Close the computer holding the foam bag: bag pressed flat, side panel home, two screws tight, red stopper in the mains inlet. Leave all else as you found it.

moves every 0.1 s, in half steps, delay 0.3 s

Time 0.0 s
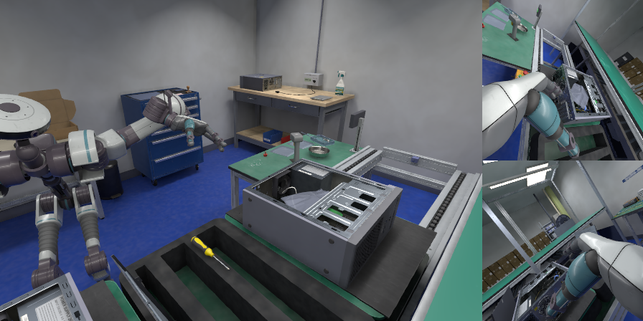C524 R306584362592528473479477405119t521486652i530630654m506630655e181656389 L469585486549540423427471438119t521513652i530370654m506370654e411587619

hold
R500498500 L500498500
R500490500e497486503 L500490502e491478504
R499480502e491474506 L499480502e486458508
R497468503e490464509 L497470503e487448507
R499464502e490458509 L499464502e491446506
R500456500e492450508 L500458502e493442506
R500450500e494446508 L500452500e495440503
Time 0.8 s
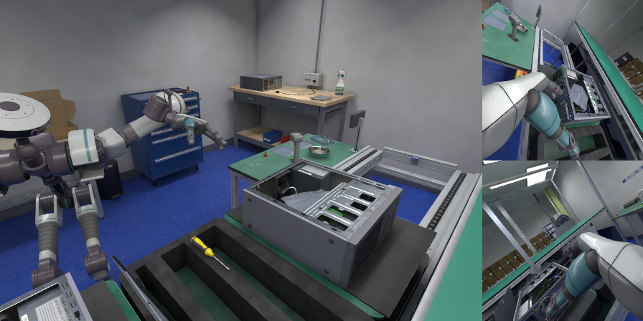C524 R306581363592528473479477405119t521486652i530630654m506630655e180651389 L469582487549539423427471438119t521513652i530370654m506370654e409580620

R500444502e497444505 L500444500e497440503
R499448502e497446505 L500446500e497444503
R500454500e496454507 L500454500e499452502
R500458498e494456508 L500458500e499454502
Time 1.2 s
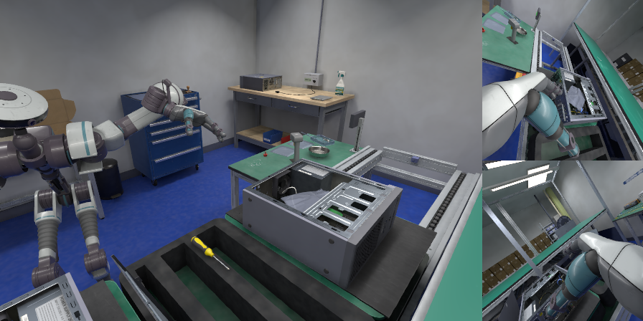C524 R306571363592528473479477405119t521486652i530630654m506630655e179640391 L469572487549540423427471438119t521513652i530370654m506370654e409568620

R500458498e496456507 L500458500498500499500e499454502
R500458500498500500500e496456507 L500458500e499454502
R500456502e497456505 L500456500500500500500e500454502
R500458500e497456505 L500458500e502458500
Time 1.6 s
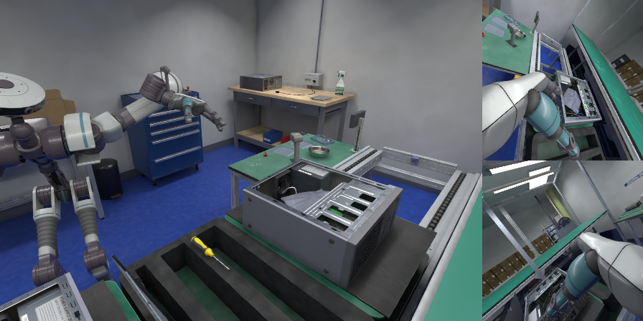C524 R306560363592528473479477405119t521486652i530630654m506630655e179630392 L469562487549540423427471438119t521513652i530370654m506370654e408557621

R500460500e497458505 L500460500e502460500
R500456500e499456504 L500458500e500458502
R500456500e499456504 L500456500e500456502
R500456500e497454505 L500456500e500456500
